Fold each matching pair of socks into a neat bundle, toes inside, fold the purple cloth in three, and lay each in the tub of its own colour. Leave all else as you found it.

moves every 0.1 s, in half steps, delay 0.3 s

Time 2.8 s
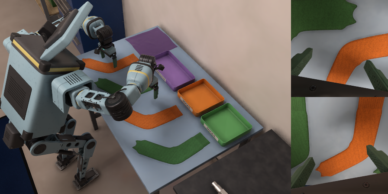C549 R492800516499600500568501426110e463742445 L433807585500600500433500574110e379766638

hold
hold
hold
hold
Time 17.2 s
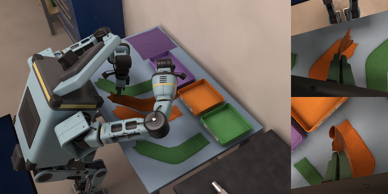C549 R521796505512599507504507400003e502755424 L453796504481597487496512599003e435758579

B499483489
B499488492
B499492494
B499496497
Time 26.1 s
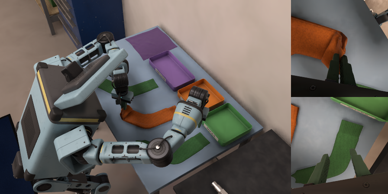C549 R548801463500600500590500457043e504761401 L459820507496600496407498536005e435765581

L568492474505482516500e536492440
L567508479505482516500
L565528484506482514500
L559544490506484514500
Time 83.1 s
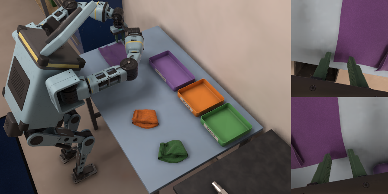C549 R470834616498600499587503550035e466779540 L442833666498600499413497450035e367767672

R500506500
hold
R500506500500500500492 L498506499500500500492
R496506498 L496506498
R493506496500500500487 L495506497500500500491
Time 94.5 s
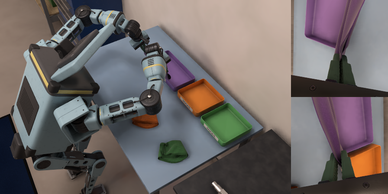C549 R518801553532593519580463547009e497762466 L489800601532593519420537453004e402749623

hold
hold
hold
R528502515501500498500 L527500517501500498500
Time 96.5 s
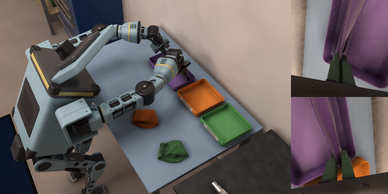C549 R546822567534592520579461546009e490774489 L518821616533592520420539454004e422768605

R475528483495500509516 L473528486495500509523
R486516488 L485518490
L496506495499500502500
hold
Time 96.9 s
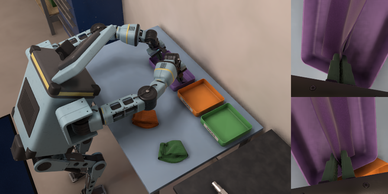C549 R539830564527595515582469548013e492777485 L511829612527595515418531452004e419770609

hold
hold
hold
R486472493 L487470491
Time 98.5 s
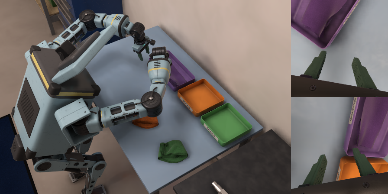C549 R513809547515598509553484584066e497766466 L483808597515598509443516419068e403754623

R435500457490464506511e503498468 L430500461491470509512e473484513
R435502457492464507500e502502470 L430500461491470509500e473488513
R435498457494464508512e501500471 L429498463492468507511e472492515
R434500459491464509500 L429500463494468508500e472492515
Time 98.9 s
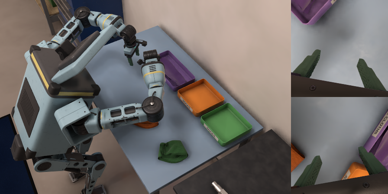C549 R499809537510599505528492596090e498766458 L467808589509599505463508407091e397751627

R435500460493466510508 L433498465494470508508e477490510
R441500462494468508500 L438500468494474508500e480492508
R453500469495474506500 L449500471496478507500
R473500483498484504500 L470500484498486504500
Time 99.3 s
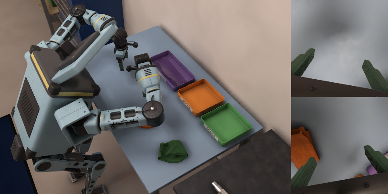C549 R486808529504600502505498600108e499766454 L453808582504600502483503401108e392750629

R491500495
R500500500499500502500
hold
hold
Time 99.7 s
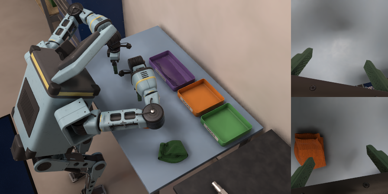C549 R478808524501600500488500599110e499766451 L444808577500600500497500400110e388748630

B500499500
B500495500
B500491500
B500488500
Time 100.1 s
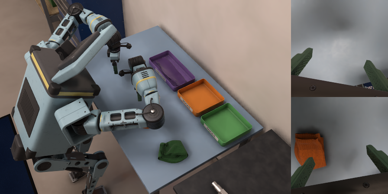C549 R478808524500600500489500599110e499766451 L444808577500600500497500400110e388748630

B500485500
B500481500
B500478500
B500476500
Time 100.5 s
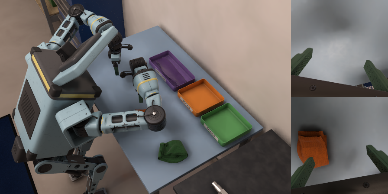C549 R481808519500600500489500599110e501766446 L447808573500600500497500400110e391748626

B500473500
B500470500
B500468500
B500467500
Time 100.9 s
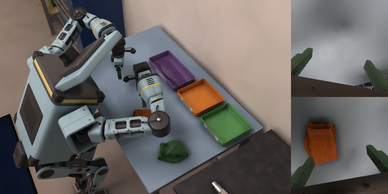C549 R486808510500600500489500599110e507766437 L452808564500600500497500400110e396748617

B500465500
B500464500
B500463500
B500462499
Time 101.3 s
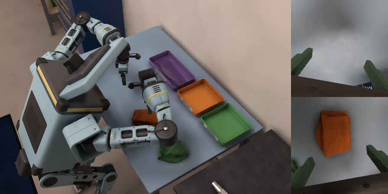C549 R493808498500600500489500599110e514766424 L460808551500600500497500400110e404748604

B500461499
B500461500
B500462500
B500463500
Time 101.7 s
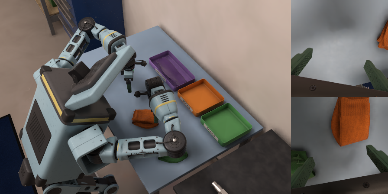C549 R501808485500600500489500599110e520766414 L467808538500600500497500400110e410748593

B500464500
B501465500
B501466500
B500468500
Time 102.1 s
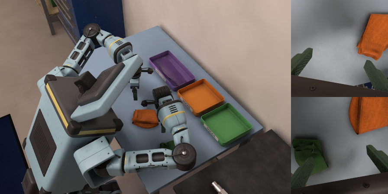C549 R510808468500600500489500599110e531766395 L477808522500600500497500400110e421748575

B500470500
B500473500
B500476500
B500478500
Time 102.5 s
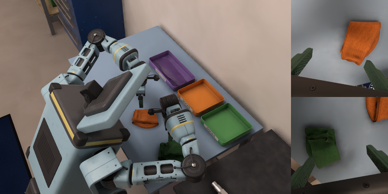C549 R517808456500600500489500599110e538766383 L484808509500600500497500400110e428748563

B500481500
B500485500
B500488500
B500491500
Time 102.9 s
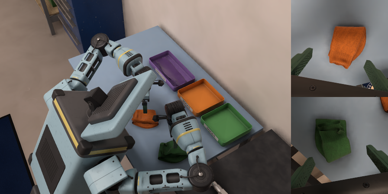C549 R522808448500600500489500599110e543766375 L489808501500600500497500400110e433748554

B500495500
hold
hold
hold
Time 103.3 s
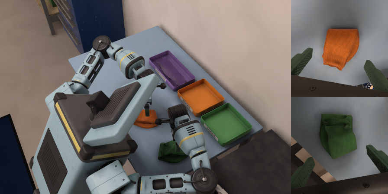C549 R524808444500600500489500599110e545766371 L491808497500600500497500400110e435748551

hold
hold
hold
hold
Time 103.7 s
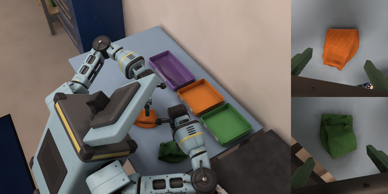C549 R524808444500600500489500599110e545766371 L491808498500600500497500400110e435748551

R491530504500496500500 L491530504
R483562507500492500500 L483560507
R484580505500492500500 L484578505
R491584500500494500500 L488582501
R497576489500496500500 L494574490e517530498
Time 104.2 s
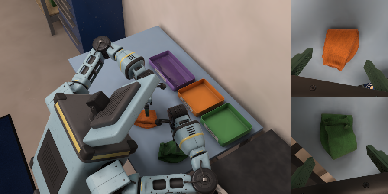C549 R523813445500600500487500599110e545770372 L489813498500600500497500400110e434752553

R503560481 L499558481
R504544479 L500542478
R503532481500500500479e499508481 L499532481500500500480
R501516494 L499516493
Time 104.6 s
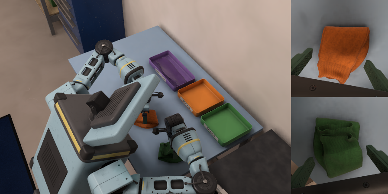C549 R521828444500600500483500599110e545777371 L487827498500600500497500400110e436758553

R500504504500500500460 L500504504500500500461
R498500508 L500500509
R498500508500500500490 L499500511500500500490
R500502509500500500490 L502500510500500500490
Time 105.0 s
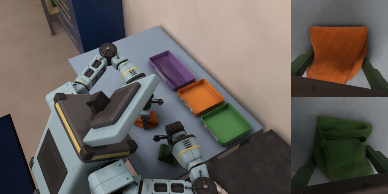C549 R522835441500600500483500599088e545780368 L487834494500600500497500400086e439761552

R499502511500500500490 L502500510500500500490
R497500510500500500490 L500500509500500500490
R498500508500500500490 L500500509500500500490
R500500504500500500490 L499500506500500500490
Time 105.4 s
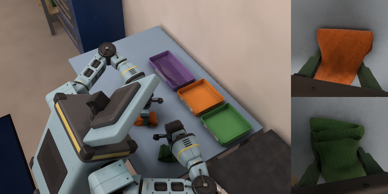C549 R522835443500600500483500599067e545780369 L487834496500600500497500400068e438761553

R501500503500500500490 L501502503500500500490
R500500500500500500490 L500500500500500500490
R500500500500500500490 L500500500500500500490
R500500500501500498490 L500500500500500500490
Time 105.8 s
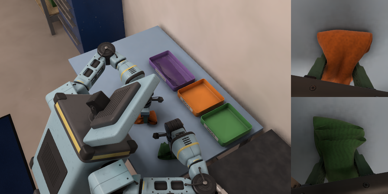C549 R521835444500600500483500599043e545780371 L487834498500600500497500400041e437761554

R500502500501500498494 L500502500500500500497
hold
hold
L500500500
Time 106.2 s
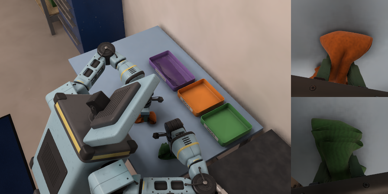C549 R521835445500600500483500599026e545780371 L487834498500600500497500400027e437761554

R500500500499500502497 L500500500500500500497
R504486502499500502496 L505484503500500500496
R511462506 L512462506
R520438510502498496497 L521438511501496498497
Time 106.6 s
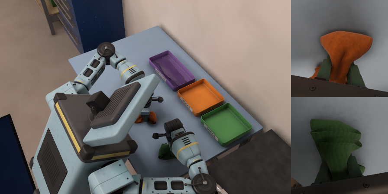C549 R521835444500600500483500599024e545780371 L487834498500600500497500400026e437761554

R527422517503494495500 L530422516503492495500e495458493
R538422522504492493500 L545422521504488493500e502456488
R553430528505490491500 L561432525505484491500
R568446533503490490500 L575450530505482491500
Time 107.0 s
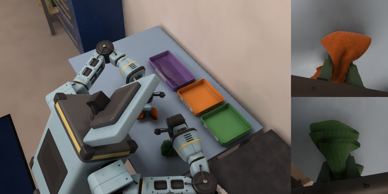C549 R525823447502600501481499598021e545774372 L492822500502600501500501400023e436755553

R579464539504488488500 L584468533506482489500
R584478542506488489500 L591484534506482489500
R586488543506488489500e497486523 L592492535504482488500
R589494542504488488500 L593496533504482488500
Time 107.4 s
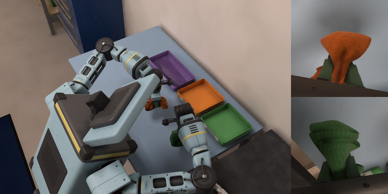C549 R539811454509600504473498596021e545768376 L508811507508600505513504401023e440750549

R589496542505488487500 L594496536505482487500
R588500543505490487500 L594500536505482487500
R588502543504490488500 L593502537503482486500e547510461
R585508544504488488500 L591506538503482486500e546512459
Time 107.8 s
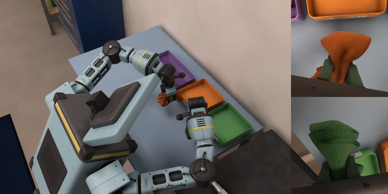C549 R556809462515599508465497594021e544766381 L526809513514599508525505403023e447751544

R585510544505488487500 L590508540503482486500
R581514544505490487500 L585514540502484488500
R574520541504490488500 L576520540502486488497
R562520537503490490500 L566520537504486488496
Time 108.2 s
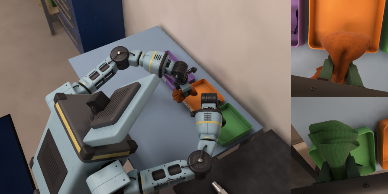C549 R578810473523596513456498590021e542767393 L548810522523596513540503408023e460755533

R551516531503492490500 L554518530503488490500
R535512520 L535512518501492494500
R515506510
L504502502
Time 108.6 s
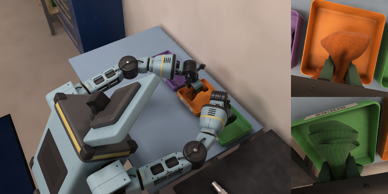C549 R592813481528595517450500587021e538769405 L563814530528594516549500413021e470762522

L500500500501500498500
hold
hold
hold
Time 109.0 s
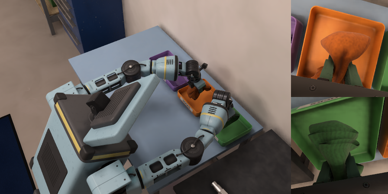C549 R593814482529594517450500587021e537770407 L565814531529594517550500414021e471763520

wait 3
R500506500 L502506501
R504530502 L503530504
R507556504e497522505 L507554504
R509566505 L509564505
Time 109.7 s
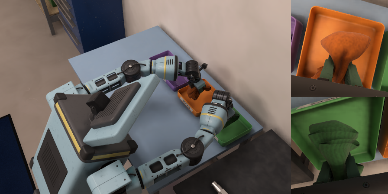C549 R593815482529594517450500587021e537770407 L565815531530594517550500414021e471764520

R507560504 L507558504
R505550503 L504548505
R505536503500500500540 L504536502500500500540
R504518502498500499540 L502518501500500500540
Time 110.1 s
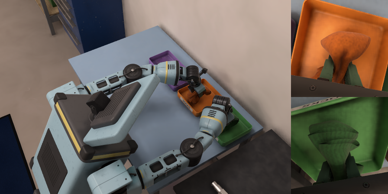C549 R595828483529594517450500587021e536776409 L566827532529594517550500414021e473771518

R499506502499498497540 L502506501500500500540
R500500500501500498540 L500500500500500500540
R501500498500500500540 L499500497500500500540
R500500500500500500529
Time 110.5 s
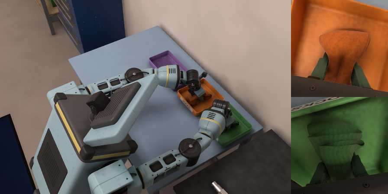C549 R596833483530594517449500586052e535779411 L567832532530594517550500413055e474774516

hold
hold
hold
hold
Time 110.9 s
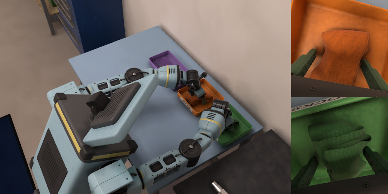C549 R596833483530594517450500586095e535779410 L567832532530594517550500413095e474774517

R500470500 L502470501
R500442500 L502440501
R498434499 L498434499
R498448499500500500471 L498450499500500500472
R500468500 L499468502
R502486501499500502460 L502484501500500500460
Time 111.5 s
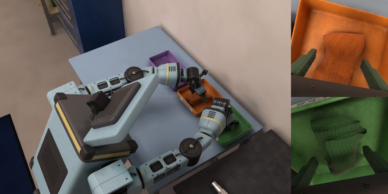C549 R596824483530594517450500586095e536774410 L567824532530594517550500413095e474769517

R500494500499500502460 L500494500500500500465
R499492502500500500460 L500494500500500500460
R500492500 L500492500500500500465
R500492500500500500460 L500492500
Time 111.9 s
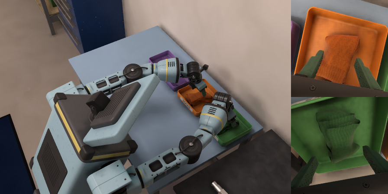C549 R596818483529594517450500586095e535772411 L567818532530594517550500413052e474767516

R500496500500500500460
R500498500500500500460
R500500500500500500469
hold
